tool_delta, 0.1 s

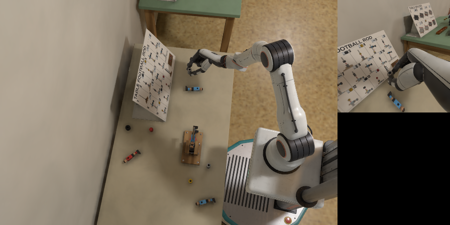R 57 1607 865, -66 70 -27, -40 -2 92, 3, tips 21 49 177, 23 83 179, 9 63 90, -14 60 80, -31 59 73. Base. Camera 1759, -4 93 36, 100 4 0

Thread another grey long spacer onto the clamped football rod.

R544458485511501491497t503518494i502481494m500500500r500500500l501500500 B500500500
